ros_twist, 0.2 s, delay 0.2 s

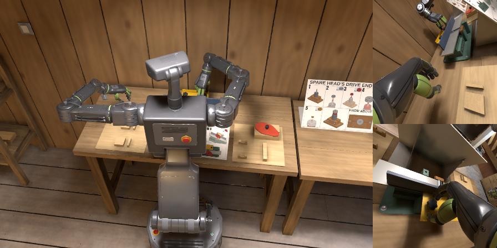R 492 -122 144, 4 -1 -100, -89 46 -4, 46, tips 15 16 124, 23 77 125, 6 76 125, -10 40 66, -22 39 60. L 402 352 167, 13 -23 -97, -48 84 -26, 24, tips 15 -27 124, 21 -66 126, 5 -66 125, -13 -67 121, -27 -68 110. Base. Camera -1079 -141 1501, 69 6 -72, 5 -100 -3

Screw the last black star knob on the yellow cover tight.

right_twist: {linear: {x: 0.000, y: 0.000, z: 0.000}, angular: {x: 0.00, y: 0.00, z: 0.00}}
right_gripper: {position: 0.048}
right_thumb: {thumb_x: 0.000, thumb_y: 0.000, thumb_z: 0.000}
right_index: {index_x: 0.002, index_y: -0.005, index_z: 0.000}
right_middle: {middle_x: 0.005, middle_y: 0.010, middle_z: -0.003}
right_ring: {ring_x: 0.000, ring_y: 0.000, ring_z: 0.000}
right_little: {little_x: 0.000, little_y: 0.000, little_z: 0.000}
left_twist: {linear: {x: 0.000, y: 0.000, z: 0.000}, angular: {x: 0.00, y: 0.00, z: 0.00}}
left_gripper: {position: 0.024}
left_thumb: {thumb_x: 0.000, thumb_y: 0.000, thumb_z: 0.000}
left_index: {index_x: 0.000, index_y: 0.000, index_z: 0.000}
left_middle: {middle_x: 0.000, middle_y: 0.000, middle_z: 0.000}
left_ring: {ring_x: 0.000, ring_y: 0.000, ring_z: 0.000}
left_little: {little_x: 0.000, little_y: 0.000, little_z: 0.000}
cmd_vel: {linear: {x: 0.000, y: 0.000}, angular: {z: 0.00}}
